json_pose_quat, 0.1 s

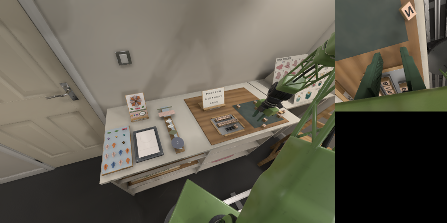R 775 -35 70, 0 0 -100, -70 -72 0, 33. Base. Camera 8 237 687, 59 36 -73, 52 -85 0
{"arm": {"position": [0.775, -0.035, 0.070], "rotation": [0.001, -0.926, 0.376, 0.002], "gripper": 0.033}, "base": [0.000, 0.000, 0.000]}

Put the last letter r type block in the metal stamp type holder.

{"arm": {"position": [0.819, -0.076, 0.069], "rotation": [0.000, -0.922, 0.387, 0.001]}}
